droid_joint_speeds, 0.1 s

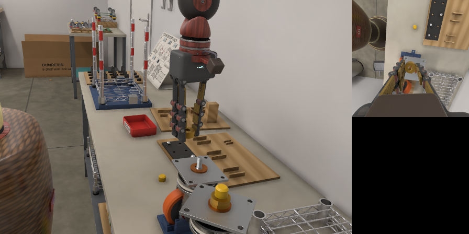R joints 4 3 31 104 0 41 -114, 514 -36 243, 0 0 -100, 94 34 0, 32. Torso joints 247. Base. Camera 337 -684 542, 20 90 -38, 98 -19 7

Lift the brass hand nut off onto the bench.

[-0.19, -0.04, 0.10, 0.13, 0.10, -0.16, 2.20, 0.82, 0.000, 0.000, 0.000, 0.00]
